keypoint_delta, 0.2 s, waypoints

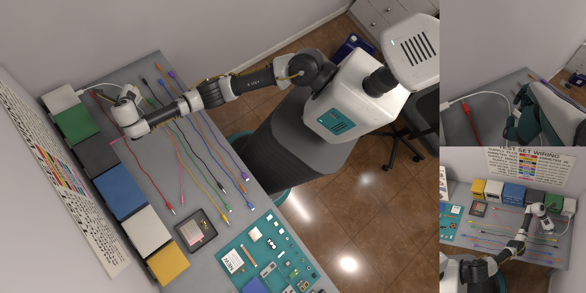R -203 1047 511, -39 90 16, 38 0 93, 15, tips 17 26 106, 17 68 108, 6 44 74, -10 41 66, -21 39 60. Base. Camera 1118, 18 94 30, 98 -18 0

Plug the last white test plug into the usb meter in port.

R500501501499499501499499501t500500500i500500500m500500500r500500500l500501500 B516517486
